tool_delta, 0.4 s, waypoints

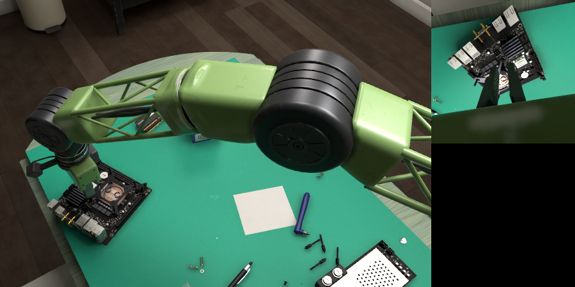R -271 833 528, 0 100 0, -63 0 77, 18. Base. Camera 884, 2 78 63, 100 -2 0

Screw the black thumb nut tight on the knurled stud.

R499500500500500424500 B500500500
